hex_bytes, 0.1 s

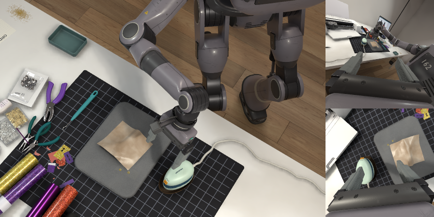R 81 1289 562, -30 92 -27, -67 0 74, 94. L 591 1087 790, -94 21 -26, -31 -31 90, 94. Camera 1407, 5 88 47, 100 -6 0

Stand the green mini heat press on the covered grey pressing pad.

7BA74A7E97E3801850000800800800800800800000
